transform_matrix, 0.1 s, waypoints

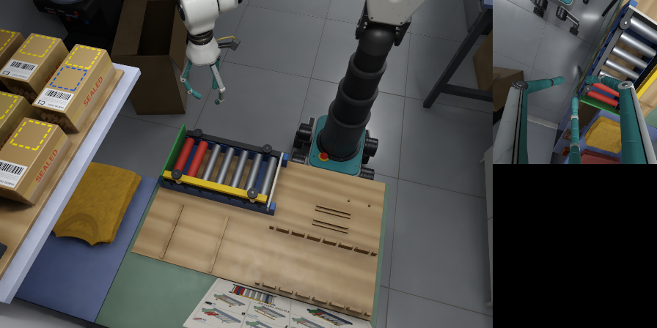R 331 -439 972, 0 1 -100, 100 -9 0, 49, tips 0 -31 199, 27 15 200, -27 15 200. Base. Camera 953 -140 1765, -47 -15 -87, -27 96 -2
matrix: 0.089 0.996 0.004 0.331 0.996 -0.089 0.005 -0.439 0.006 0.004 -1.000 0.972; gripper: 0.049; thumb: 0.000 -0.031 0.199; index: 0.027 0.015 0.200; middle: -0.027 0.015 0.200
base: 0.000 0.000 0.000

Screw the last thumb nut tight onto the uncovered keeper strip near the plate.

done
